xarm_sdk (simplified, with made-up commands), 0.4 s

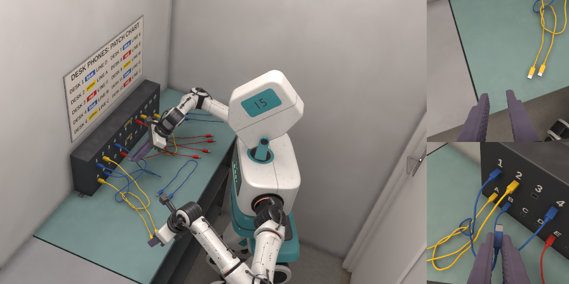R 537 -159 164, 57 7 -82, 13 -99 0, 13. L 439 273 198, 38 -27 -89, -59 -81 -1, 28. Camera 435 1189 1472, -11 -74 -66, -99 5 12
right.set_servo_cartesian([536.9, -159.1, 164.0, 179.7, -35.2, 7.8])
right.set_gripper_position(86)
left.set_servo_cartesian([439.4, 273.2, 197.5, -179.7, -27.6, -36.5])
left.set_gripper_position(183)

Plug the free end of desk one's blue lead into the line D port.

right.set_servo_cartesian([537.8, -236.0, 161.8, 179.7, -35.5, -21.3])
right.set_gripper_position(0)
left.set_servo_cartesian([402.5, 341.0, 212.7, -179.7, -24.2, -14.6])
